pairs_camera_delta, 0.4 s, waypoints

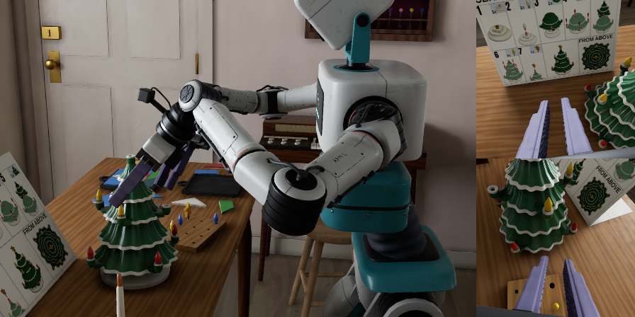R -184 62 1605, -41 88 -25, -78 -19 59, 25. L -232 76 1249, -63 70 32, 15 -30 94, 19. Base. Camera 689, 1 -96 -29

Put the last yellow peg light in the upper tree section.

R: position x=+24 y=+57 z=+75 rotation rx=+0.1 ry=+13.1 rz=+3.4 | L: position x=+0 y=+0 z=+0 rotation rx=-0.1 ry=+0.0 rz=+0.0 | base forward=+0 left=+0 turn_left=+0.0
